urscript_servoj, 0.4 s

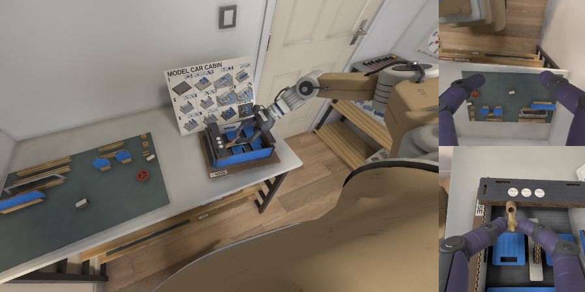R joints 64 67 -87 80 -39 35 126, 419 -340 140, 24 71 -66, 95 -31 2, 8, tips 0 -12 146, 0 13 147. L joints 10 143 49 129 -76 73 69, 180 296 503, 0 1 -100, 4 100 1, 60, tips 0 39 146, 0 -38 146. Torso joints 587. Base. Head -31 52. Camera 79 -41 650, 53 -32 -78, -52 -85 0
servoj([1.1176, 1.1702, -1.5247, 1.4033, -0.6828, 0.6044, 2.2076]) # right
rq_move(238) # right
set_thumb([0.000, -0.012, 0.146]) # right
set_index([0.000, 0.013, 0.147]) # right
servoj([0.1727, 2.4935, 0.8468, 2.2591, -1.3311, 1.2819, 1.1976]) # left
rq_move(134) # left
set_thumb([0.000, 0.039, 0.146]) # left
set_index([0.000, -0.038, 0.146]) # left
set_torso([0.587])
set_base([0.000, 0.000, 0.0000])
set_head([-0.5492, 0.8996])

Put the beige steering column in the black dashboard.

servoj([1.0933, 1.1562, -1.5181, 1.4001, -0.6568, 0.5950, 2.2163]) # right
rq_move(255) # right
set_thumb([0.000, -0.005, 0.143]) # right
set_index([0.000, 0.003, 0.143]) # right
servoj([0.1737, 2.4939, 0.8487, 2.2602, -1.3305, 1.2831, 1.2002]) # left
rq_move(133) # left
set_base([0.000, 0.000, 0.0001])
